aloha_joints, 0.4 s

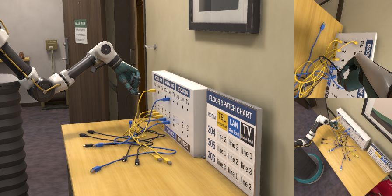R joints 32 -4 89 -19 -83 -50, 585 -286 187, 13 -66 -75, 85 46 -26, 3, tips 16 35 124, 16 60 125, 7 45 62, -10 43 56, -22 42 51. Torso joints 444. Base. Camera -211 -1814 496, 48 86 -19, 87 -49 -2
[0.564, -0.077, 1.560, -0.332, -1.440, -0.865, 0.03, 0.016, 0.035, 0.124, 0.016, 0.060, 0.125, 0.007, 0.045, 0.062, -0.010, 0.043, 0.056, -0.022, 0.042, 0.051, 0.444, 0.000, 0.000, 0.000]

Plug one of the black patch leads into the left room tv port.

[0.543, 0.038, 1.649, 0.017, -1.421, -1.067, 0.00, 0.016, 0.048, 0.119, 0.018, 0.046, 0.119, 0.007, 0.045, 0.062, -0.010, 0.043, 0.056, -0.022, 0.042, 0.051, 0.444, 0.000, 0.000, 0.000]
